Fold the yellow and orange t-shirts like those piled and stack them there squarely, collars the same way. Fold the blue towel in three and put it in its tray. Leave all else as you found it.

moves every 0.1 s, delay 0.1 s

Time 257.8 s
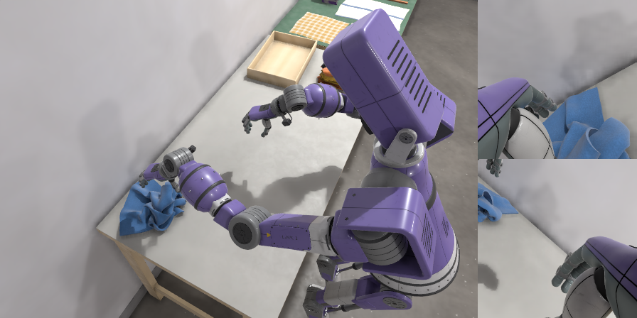C552 R518729463492600503405491531042t515519624i521575625m504575625r488576622e613708475 L435742414500600500593500464096t515513623i521394624m504394626r487393622e510700351

hold
hold
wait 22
L500503500
L500507500
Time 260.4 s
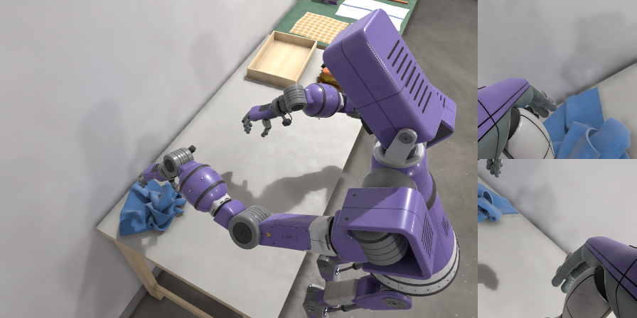C552 R518729463491600503405491531042t515519624i521575625m504575625r488576622e613708475 L435742414500600500593500464096t515513623i521394624m504394626r487393622e510700351

L500512500
L500516500
L501519500
L501521500
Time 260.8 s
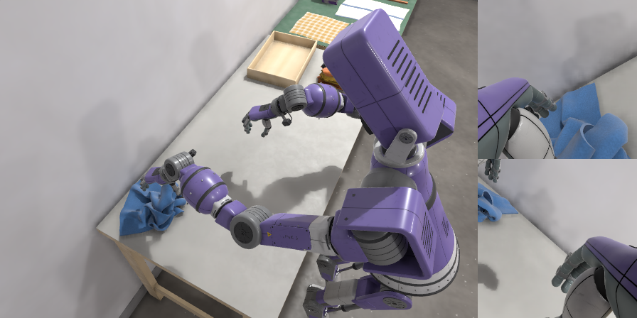C552 R518729463492600503405491531042t515519624i521575625m504575625r488576622e613708475 L435748414500600500593500464096t515513623i521394624m504394626r487393622e511701352

L500522500
L500521500
L500521500
L500521500
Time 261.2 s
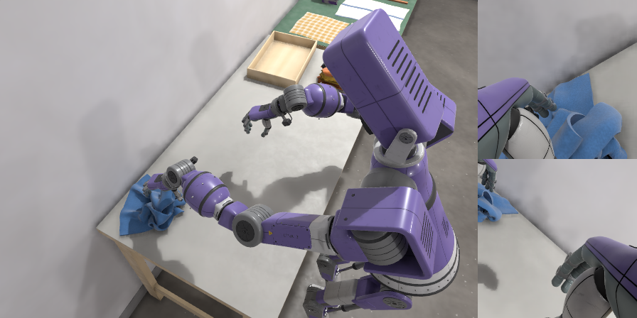C552 R518729463492600503405491531042t515519624i521575625m504575625r488576622e613708475 L435759414500600500593500464096t515513623i521394624m504394626r487393622e512702354

L500519500
L500518500
L499513500
L500508500
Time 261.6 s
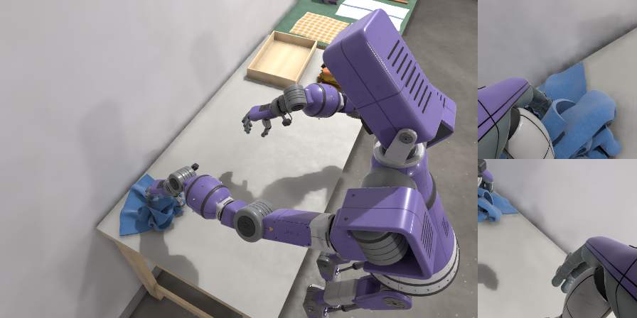C552 R518729463491600503405491531042t515519624i521575625m504575625r488576622e613708475 L435766414500600500593500464096t515513623i521394624m504394626r487393622e513701357

L500504500
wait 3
Lm500500499
Lt500490502i500509502m500505500r500505500
L500501500t500484502i500515502m500510500r500511500
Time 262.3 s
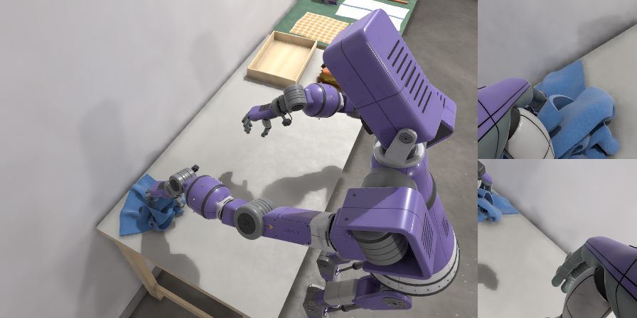C552 R518729463491600503405491531042t515519624i521575625m504575625r488576622e613708475 L435767414500600500593500464096t515511623i521396625m504395625r488394622e513700358

Lt500484501i500515501m500513500r500511500
Lt500489500i500510500m500512500r500511500
Lt500490499i500509499m500512500r500511500
Lt500489500i500510500m500512500r500511500
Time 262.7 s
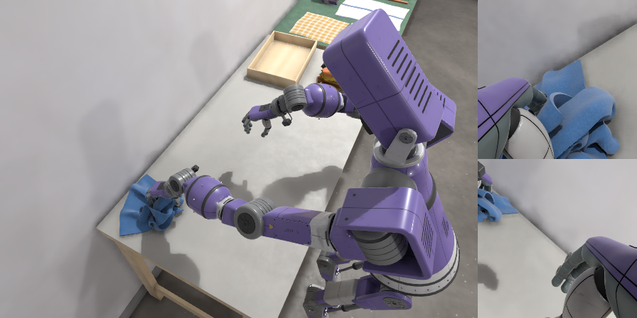C552 R518729463491600503405491531042t515519624i521575625m504575625r488576622e613708475 L435767414500600500593500464070t515494625i521412626m504408625r488407622e513700358

Lt500494500i500509500m500512500r500511500
Lt500496500i500505500m500505500r500505500
Lt500497500m500505500r500505500
Li500502500m500501500r500507500
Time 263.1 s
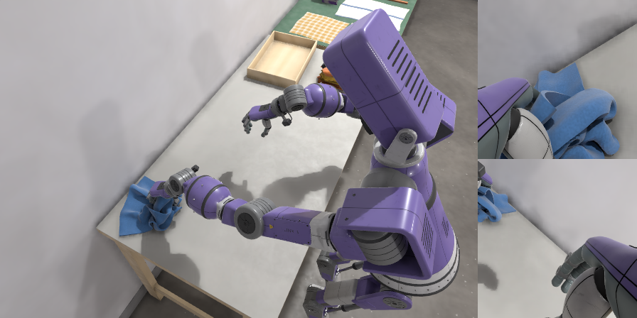C552 R518729463491600503405491531042t515519624i521575625m504575625r488576622e613708475 L435767414500600500593500464052t515487624i521422626m504419625r488418622e513700358

Lt500492499i500505499m500502499r500507500
Lt500488498i500508499m500503499r500506500
Li500507499m500504499r500504500
Lt500494500r500504500
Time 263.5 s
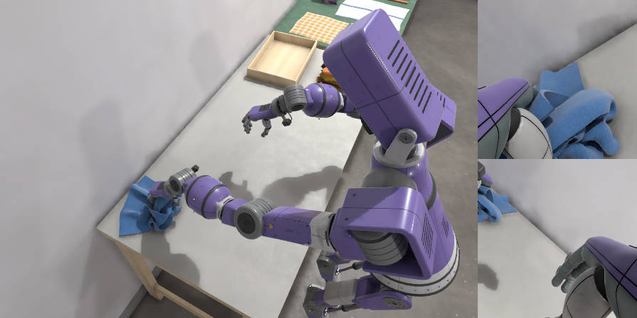C552 R518729463491600503405491531042t515519624i521575625m504575625r488576622e613708475 L435767414500600500593500464037t515477623i521428625m504423624r488426622e513700358

Lt500499500m500503500r500505500
Lt500501501
Lm500502501r500504499
Lt500501501i500501501
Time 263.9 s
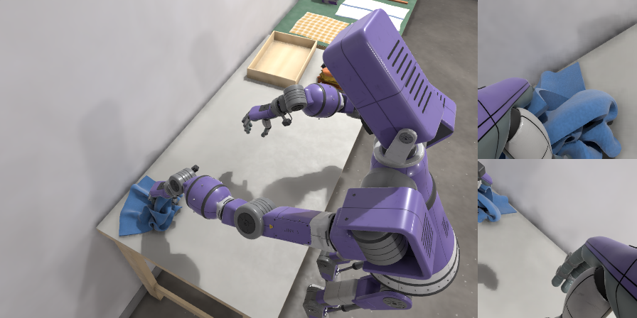C552 R518729463491600503405491531042t515519624i521575625m504575625r488576622e613708475 L435767414500600500593500464035t515478624i521429625m504426624r488430622e513700358

L502500500
L505499499m500501500r500502500
L510499497i500502500m500502500r500503500
L516499496t500498500
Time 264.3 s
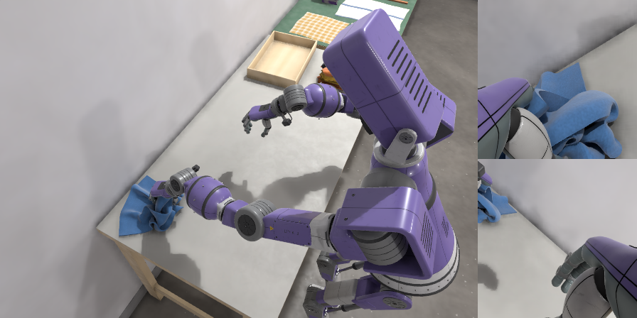C552 R518729463491600503405491531042t515519624i521575625m504575625r488576622e613708475 L436766414500600500593500464036t515479625i521429626m504427625r487432621e514704354

L521499496e507522476
L524498495m500501500r500502500
L525498495i500502500m500501500
L526499495r500502500
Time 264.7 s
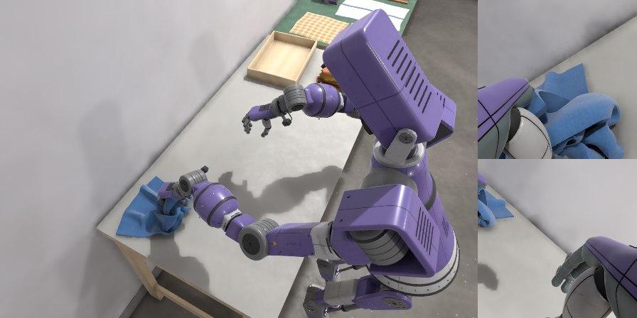C552 R518729463491600503405491531042t515519624i521575625m504575625r488576622e613708475 L446766411500600500593500464034t515478625i521430626m504428625r487434622e518714344

L526500495m500501500
L526500496500501499500t500498500m500502500r500502500
L526500495500502500500
L526500496i500502500
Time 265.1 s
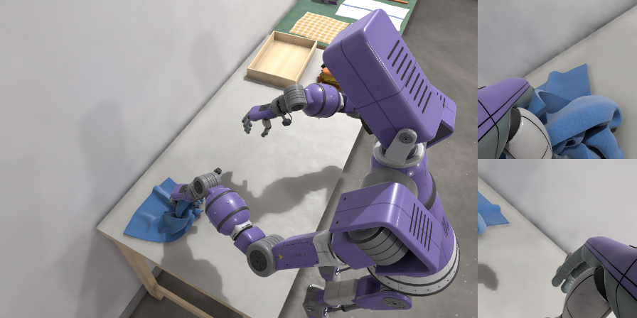C552 R518729463491600503405491531042t515519624i521575625m504575625r488576622e613708475 L457765409500600500593500463033t515478625i521432626m504429625r487435622e523721337

L525501496499501499500t500497500r500502500
L525500496499501499500m500501500
L526500496500502500500
L527501496t500497499i500502499m500502499r500502500
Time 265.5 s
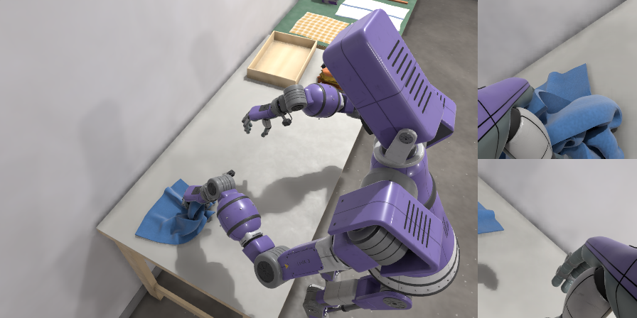C552 R518729463491600503405491531042t515519624i521575625m504575625r488576622e613708475 L468765407500600500592500461031t515477625i521433626m504430625r487436622e529725331

L526501495500501499500m500502500
L526500496500501499500t500497499i500502500
L526500497
L526500497500501500500
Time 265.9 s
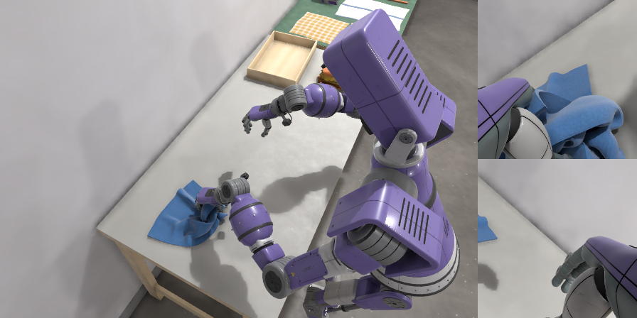C552 R518729463491600503405491531042t515519624i521575625m504575625r488576622e613708475 L479765405500600500591500460029t516476624i521433626m504432626r487437622e534729327

L526500496500502500500e509505489
L526501496e509504490
L526501497499501499500
L526500497500501499500
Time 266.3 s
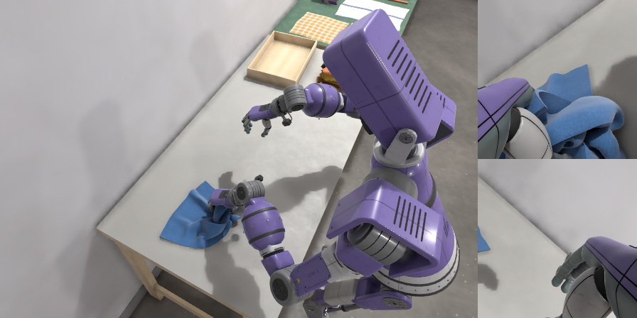C552 R518729463491600503405491531042t515519624i521575625m504575625r488576622e613708475 L491765404500600500591501458029t516476624i521434626m504432626r487437622e539731323

L525500497500502500500
L523500497
L519500498
L514500499
